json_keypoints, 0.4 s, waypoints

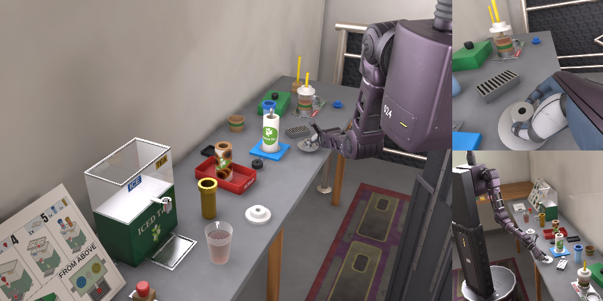R 38 -644 32, 47 -57 -67, -77 -63 0, 16, tips 13 19 104, 13 57 105, 5 37 58, -8 34 52, -18 33 47. Base. Camera 587 699 845, -14 -85 -51, -98 18 -2
{"arm": {"points": [-18.7, -574.9, 112.8, 51.4, -632.5, 32.3, 23.9, -655.0, 32.3], "thumb": [12.9, 18.9, 104.2], "index": [12.7, 57.5, 105.1], "middle": [5.3, 36.5, 58.1], "ring": [-8.3, 33.6, 52.1], "little": [-17.8, 33.2, 47.4]}, "base": [0.0, 0.0, 0.000]}

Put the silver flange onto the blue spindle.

{"arm": {"points": [-17.9, -574.9, 118.6, 46.5, -637.1, 38.1, 30.4, -650.3, 38.1], "thumb": [13.8, 31.7, 101.4], "index": [14.7, 46.1, 101.8], "middle": [5.4, 36.5, 53.7], "ring": [-8.3, 33.5, 48.9], "little": [-17.7, 33.2, 44.4]}, "base": [0.1, 0.1, 0.001]}
